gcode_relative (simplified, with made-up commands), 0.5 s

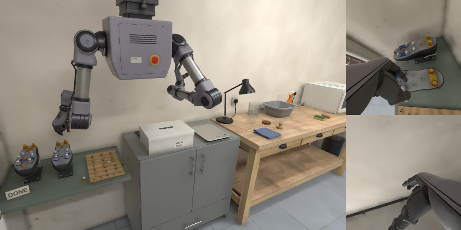R 237 -423 664, 2 -73 68, 82 40 41, 96, tips 15 -12 123, 26 105 124, 5 106 125, -16 106 122, -40 102 103. L 299 380 281, 11 -26 -96, 43 -86 28, 12, tips 15 -28 125, 22 -66 126, 5 -44 74, -11 -40 66, -27 -37 59. Base. Camera -971 302 813, 83 -43 -34, -45 -89 3

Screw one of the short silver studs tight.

T2 G91 G1 X-84.9 Y2.9 Z-49.3 A10.6 B4.4 C30.2 S11.6
M100 (base) 0.0 0.4 0.0
